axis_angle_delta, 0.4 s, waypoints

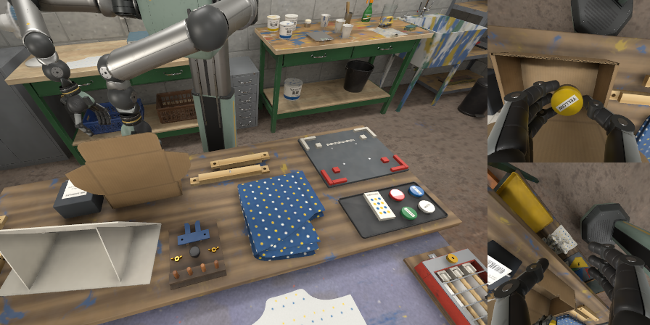R 417 -297 147, 0 18 -98, -100 1 0, 62, tips 0 -41 145, 23 39 147, 0 39 147, -23 39 147. L 507 -13 138, 1 0 -100, -50 87 -1, 42, tips 0 28 145, 23 -23 145, 0 -31 147, -23 -23 145. Base. Camera 1008 503 717, -68 -20 -71, -27 96 -1

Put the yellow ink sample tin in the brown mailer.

right position: -0.1 0.3 0.1; rotation: -0.85 -0.42 0.32 0.2; gripper: 6.2; thumb: 0.0 0.0 0.0; index: 0.0 0.0 0.0; middle: 0.0 0.0 0.0; ring: 0.0 0.0 0.0
left position: 1.7 -0.4 -0.6; rotation: 0.50 -0.84 0.18 0.4; gripper: 2.7; thumb: 0.0 -1.0 -0.3; index: 0.0 0.2 0.0; middle: 0.0 1.3 -0.2; ring: 0.0 0.2 0.0
base: 0.0 0.0 0.0
